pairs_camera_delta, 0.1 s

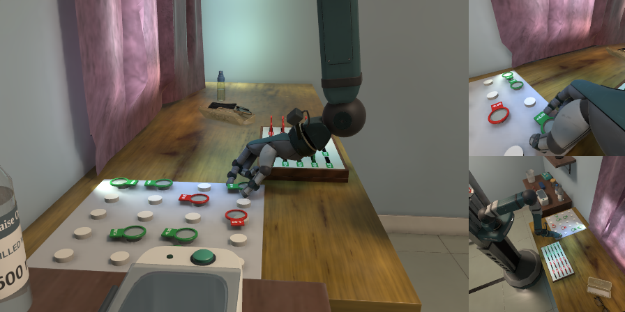R 9 56 851, -58 81 -8, -50 -28 82, 25, tips 15 19 124, 15 75 126, 6 43 74. Base. Camera 354, 0 -94 -33

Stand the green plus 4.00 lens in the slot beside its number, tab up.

position x=+1 y=+0 z=-6 rotation rx=+9.9 ry=-7.7 rz=-16.1 grip=+1 thumb thumb_x=+0 thumb_y=+0 thumb_z=+0 index index_x=+0 index_y=+0 index_z=+0 middle middle_x=+0 middle_y=+0 middle_z=+0
